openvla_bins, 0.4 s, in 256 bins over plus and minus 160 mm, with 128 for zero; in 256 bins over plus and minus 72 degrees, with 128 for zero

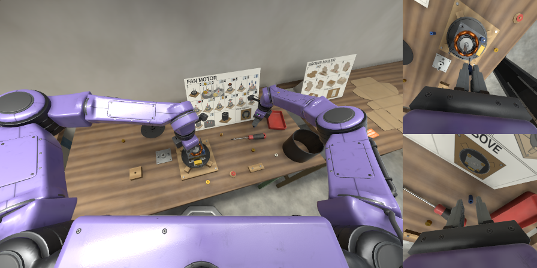R 325 -71 834, 0 55 84, 60 -67 43, 29. L -53 62 575, 0 54 84, 56 70 -45, 11. Base. Head 0 57. Camera 714, 0 -54 -84

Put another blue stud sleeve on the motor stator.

129 136 141 128 128 128 80 128 131 133 128 128 128 0 128 128 128 128 128
